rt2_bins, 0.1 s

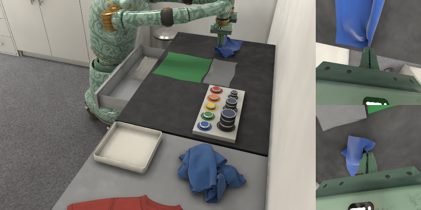R 739 -92 828, 4 -1 -100, -100 -1 -4, 3. L 742 82 828, 4 0 -100, -100 0 -4, 1. Base. Camera 917 -1603 1553, -27 75 -61, 94 34 0

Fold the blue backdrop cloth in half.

0 127 128 137 129 130 128 255 127 128 136 128 132 128 255 128 128 128
